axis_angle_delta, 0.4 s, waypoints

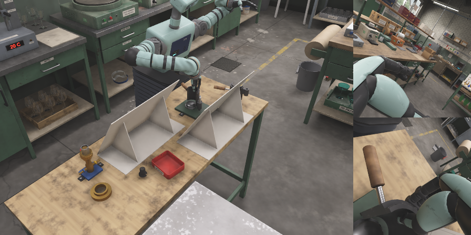R 461 -256 98, 5 -10 -99, -18 98 -11, 5, tips 16 29 104, 19 46 106, 6 46 105. L 421 295 391, 88 -43 -20, -45 -89 -6, 81, tips 13 10 103, 18 -89 104, 3 -89 105. Base. Camera 1299 -1374 1000, -52 59 -62, 75 66 0

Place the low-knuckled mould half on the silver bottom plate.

right position: -0.4 -0.4 -0.6; rotation: -0.28 -0.38 0.88 4.6; gripper: 0.0; thumb: 0.5 3.6 -2.2; index: -0.4 -2.3 -1.3; middle: -0.2 -1.3 -0.7
left position: -0.1 0.0 0.0; rotation: -0.81 -0.59 0.01 0.1
base: 0.0 0.0 0.0
